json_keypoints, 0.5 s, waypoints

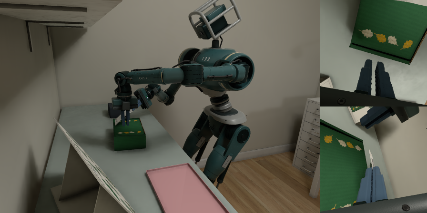R 496 -26 162, 78 52 -35, 45 -9 89, 0. L 565 117 143, -1 0 -100, -100 8 1, 8. Base. Camera 769 1066 532, -35 -89 -30, -93 36 2
{"right": {"points": [402.4, -88.3, 203.5, 491.4, -24.9, 152.8, 500.6, -26.7, 170.8]}, "left": {"points": [566.8, 116.9, 262.5, 551.5, 118.3, 142.7, 579.5, 116.2, 142.4]}, "base": [0.0, 0.0, 0.000]}

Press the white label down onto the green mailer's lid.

{"right": {"points": [389.0, -80.8, 179.5, 478.0, -17.4, 128.9, 487.1, -19.2, 146.6]}, "left": {"points": [560.6, 20.5, 254.0, 539.7, 23.1, 134.2, 578.5, 18.5, 133.7]}}
